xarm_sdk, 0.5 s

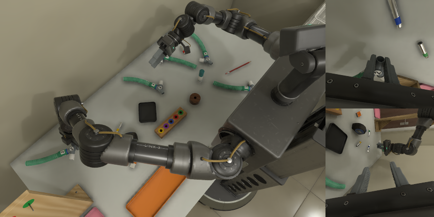R 532 72 256, 4 94 -34, -15 34 93, 47. L 591 543 67, -4 29 -96, -99 -13 0, 19. Base. Camera 105 479 1076, 28 -30 -91, -75 -66 -1
right.set_servo_cartesian([532.3, 72.0, 255.6, 110.3, 8.7, -179.1])
right.set_gripper_position(367)
left.set_servo_cartesian([590.7, 542.5, 66.9, -179.9, 16.8, -82.2])
left.set_gripper_position(147)
base.move(0.0, 0.0, 0.0)

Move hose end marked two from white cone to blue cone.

right.set_servo_cartesian([532.2, 71.4, 255.6, 110.2, 8.7, -179.0])
left.set_servo_cartesian([592.7, 555.4, 15.7, -182.6, 16.2, -80.6])
left.set_gripper_position(263)
